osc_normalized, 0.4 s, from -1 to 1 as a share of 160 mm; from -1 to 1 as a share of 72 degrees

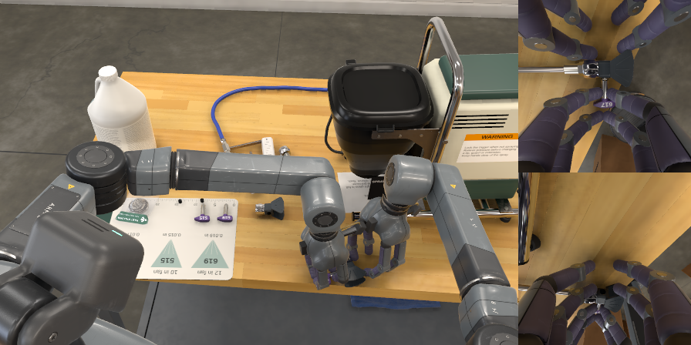R 666 -206 24, -17 12 -98, -59 -81 0, 28, tips 22 -24 176, 22 24 176, -22 24 176, -22 -23 176. L 590 -126 22, 7 -7 -100, -75 -66 0, 4, tips 21 11 176, 22 -12 175, -22 -9 175, -22 6 175. Camera -63 -275 1090, 61 29 -74, 40 -91 -2

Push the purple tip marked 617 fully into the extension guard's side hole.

[0.000, 0.000, 0.000, 0.000, 0.000, 0.000, 0.63, 0.000, 0.000, 0.000, 0.000, 0.000, 0.000, 0.000, -0.007, -0.001, 0.000, 0.000, 0.000, 0.004, -0.005, 0.000, 0.000, 0.000, 0.000, 1.00, 0.000, 0.000, 0.000, 0.000, -0.004, 0.007, 0.000, 0.000, 0.000, 0.000, 0.000, 0.000]
